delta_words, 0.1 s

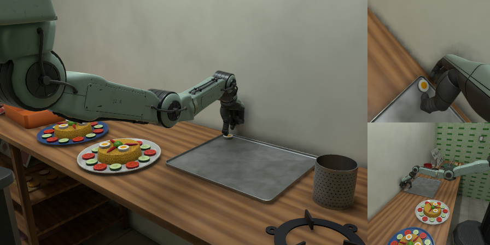R 165 511 1359, 0 100 1, 44 0 90, 36, tips 20 18 137, 20 93 139, 8 52 89, -13 48 80. Base. Camera 547, -1 33 95, 100 4 0

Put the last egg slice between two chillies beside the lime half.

R down 6 away 2 tipaway 0 open 1t499500500i500502499m500500500r500500499
